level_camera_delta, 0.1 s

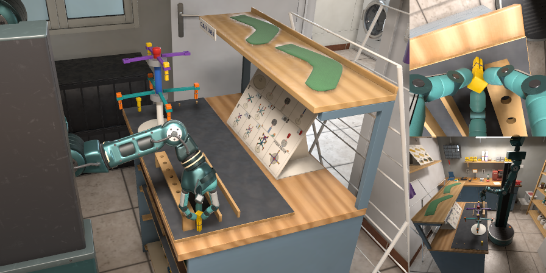R -10 758 881, 1 100 0, -88 1 47, 17, tips 0 -15 152, 14 8 152, -16 9 152. Base. Camera 834, 0 51 86, 100 -1 0

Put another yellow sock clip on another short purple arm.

R500490501500500500485t500504498i491495495m509495496 B500500500
